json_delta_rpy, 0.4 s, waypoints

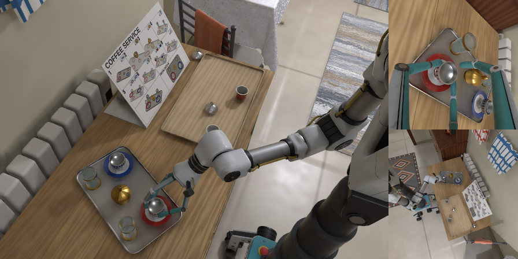R 499 101 66, 47 49 -73, 88 -33 34, 49, tips 0 -35 199, 20 12 198, -29 17 199. Base. Camera 263 473 1049, 18 -57 -80, -93 -37 5

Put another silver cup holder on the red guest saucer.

{"arm": {"position": {"x": -0.3, "y": 0.0, "z": -2.4}, "grip": 0.31, "thumb": {"thumb_x": 0.0, "thumb_y": -3.1, "thumb_z": 0.2}, "index": {"index_x": 2.5, "index_y": 1.5, "index_z": 0.0}, "middle": {"middle_x": -2.9, "middle_y": 1.7, "middle_z": 0.4}}, "base": {"forward": 0.0, "left": 0.1, "turn_left": 0.0}}
